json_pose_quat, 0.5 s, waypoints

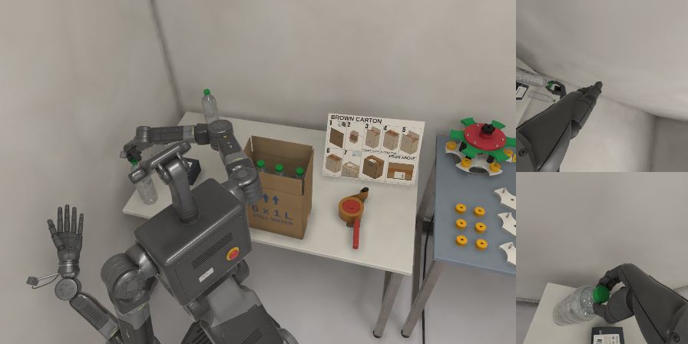R 642 -114 995, 5 1 -100, 98 17 5, 18, tips 15 30 124, 24 66 125, 6 61 125, -10 40 60, -21 40 55. L 348 253 1219, 12 -48 87, -92 27 27, 29, tips 56 -104 74, 27 -141 100, 4 -154 102, -18 -145 97, -40 -123 85. Base. Camera -700 285 2228, 54 -42 -73, -68 -73 -7
{"right": {"position": [0.642, -0.114, 0.995], "rotation": [0.016, 0.644, 0.765, 0.019], "gripper": 0.018, "thumb": [0.015, 0.030, 0.124], "index": [0.024, 0.066, 0.125], "middle": [0.006, 0.061, 0.125], "ring": [-0.010, 0.040, 0.060], "little": [-0.021, 0.040, 0.055]}, "left": {"position": [0.348, 0.253, 1.219], "rotation": [0.792, 0.238, -0.093, 0.555], "gripper": 0.029, "thumb": [0.056, -0.104, 0.074], "index": [0.027, -0.141, 0.100], "middle": [0.004, -0.154, 0.102], "ring": [-0.018, -0.145, 0.097], "little": [-0.040, -0.123, 0.085]}, "base": [0.000, 0.000, 0.000]}

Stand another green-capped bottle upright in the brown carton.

{"right": {"position": [0.642, -0.114, 1.024], "rotation": [0.015, 0.644, 0.765, 0.019], "gripper": 0.003, "thumb": [0.017, 0.049, 0.119], "index": [0.022, 0.056, 0.123], "middle": [0.006, 0.054, 0.122], "ring": [-0.010, 0.041, 0.058], "little": [-0.021, 0.041, 0.052]}, "left": {"position": [0.349, 0.253, 1.219], "gripper": 0.028, "thumb": [0.055, -0.104, 0.074], "index": [0.027, -0.143, 0.097]}}
